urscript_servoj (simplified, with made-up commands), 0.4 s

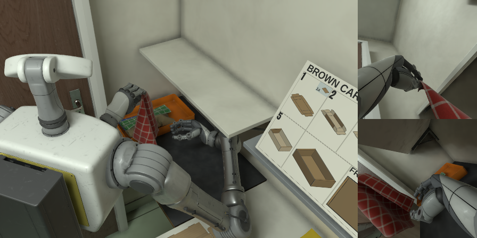R joints 13 36 -8 105 114 -65 21, 522 -142 168, -47 87 -11, 88 48 -1, 39, tips 14 23 134, 25 78 135, 7 78 135, -11 79 132. L joints 27 13 -69 133 -68 -72 48, 457 -36 372, 96 -12 -26, -23 24 -95, 0, tips 18 -49 135, 26 -63 135, 6 -55 137, -11 -58 131. Torso joints 736. Base. Camera -462 -523 1108, 72 27 -64, 34 -94 -1
right: servoj([0.2344, 0.6297, -0.1473, 1.8308, 1.9949, -1.1285, 0.3593])
right: rq_move(160)
right: set_thumb([0.014, 0.023, 0.134])
right: set_index([0.025, 0.078, 0.135])
right: set_middle([0.007, 0.078, 0.135])
right: set_ring([-0.011, 0.079, 0.132])
left: servoj([0.4748, 0.2296, -1.1956, 2.3289, -1.1837, -1.2562, 0.8345])
left: rq_move(255)
left: set_thumb([0.018, -0.049, 0.135])
left: set_index([0.026, -0.063, 0.135])
left: set_middle([0.006, -0.055, 0.137])
left: set_ring([-0.011, -0.058, 0.131])
set_torso([0.736])
set_base([0.000, 0.000, 0.0000])

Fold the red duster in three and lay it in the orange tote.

right: servoj([0.2983, 0.6202, -0.1538, 1.7401, 2.0678, -1.2442, 0.3154])
right: set_thumb([0.015, 0.023, 0.134])
right: set_ring([-0.011, 0.078, 0.132])
left: servoj([0.4850, 0.2759, -1.2379, 2.3440, -1.1940, -1.1833, 0.9048])
left: rq_move(254)
left: set_thumb([0.019, -0.056, 0.132])
left: set_index([0.025, -0.058, 0.133])
left: set_middle([0.006, -0.049, 0.134])
left: set_ring([-0.011, -0.059, 0.132])
